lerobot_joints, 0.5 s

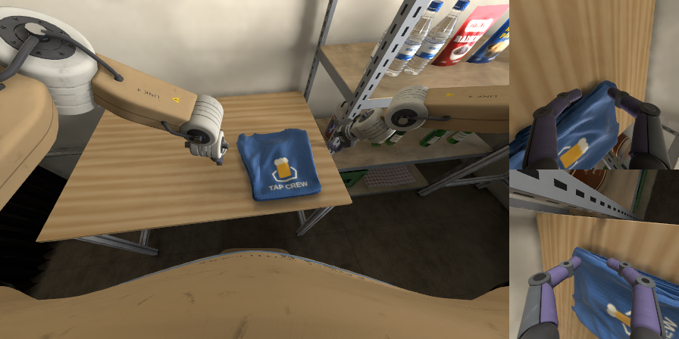R joints 94 40 -120 95 -38 -27 -52, 546 -296 154, 58 3 -81, -80 -16 -58, 39, tips 0 -28 146, 0 27 146. L joints 99 1 -125 97 -62 -31 7, 488 123 158, 59 7 -80, 81 -1 59, 39, tips 0 29 146, 0 -27 146. Torso joints 589. Base. Head 0 57. Camera 88 -2 644, 54 0 -84, 0 -100 0
{"right_j1.pos": 94.0, "right_j2.pos": 40.4, "right_j3.pos": -119.8, "right_j4.pos": 95.0, "right_j5.pos": -37.8, "right_j6.pos": -26.7, "right_j7.pos": -52.1, "right_grip.pos": 31, "right_thumb_x.pos": 0.0, "right_thumb_y.pos": -28.2, "right_thumb_z.pos": 145.7, "right_index_x.pos": 0.0, "right_index_y.pos": 27.0, "right_index_z.pos": 145.8, "left_j1.pos": 99.0, "left_j2.pos": 1.4, "left_j3.pos": -124.7, "left_j4.pos": 96.8, "left_j5.pos": -62.1, "left_j6.pos": -31.2, "left_j7.pos": 6.5, "left_grip.pos": 31, "left_thumb_x.pos": 0.0, "left_thumb_y.pos": 29.0, "left_thumb_z.pos": 145.7, "left_index_x.pos": 0.0, "left_index_y.pos": -26.8, "left_index_z.pos": 145.8, "t1.pos": 588.9, "forward.pos": 0.0, "left.pos": 0.0, "turn_left.pos": 0.0, "pan.pos": 0.0, "tilt.pos": 57.3}

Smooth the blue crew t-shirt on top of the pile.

{"right_j1.pos": 85.9, "right_j2.pos": 34.6, "right_j3.pos": -124.2, "right_j4.pos": 83.3, "right_j5.pos": -18.9, "right_j6.pos": -31.1, "right_j7.pos": -62.6, "right_grip.pos": 19, "right_thumb_x.pos": 0.0, "right_thumb_y.pos": -20.5, "right_thumb_z.pos": 146.0, "right_index_x.pos": 0.0, "right_index_y.pos": 19.3, "right_index_z.pos": 146.6, "left_j1.pos": 89.2, "left_j2.pos": 2.1, "left_j3.pos": -126.5, "left_j4.pos": 85.5, "left_j5.pos": -52.0, "left_j6.pos": -43.9, "left_j7.pos": -11.2, "left_grip.pos": 20, "left_thumb_x.pos": 0.0, "left_thumb_y.pos": 21.2, "left_thumb_z.pos": 146.2, "left_index_x.pos": 0.0, "left_index_y.pos": -19.5, "left_index_z.pos": 146.4, "t1.pos": 589.7, "forward.pos": 0.0, "left.pos": 0.0, "turn_left.pos": 0.0, "pan.pos": 0.0, "tilt.pos": 57.3}
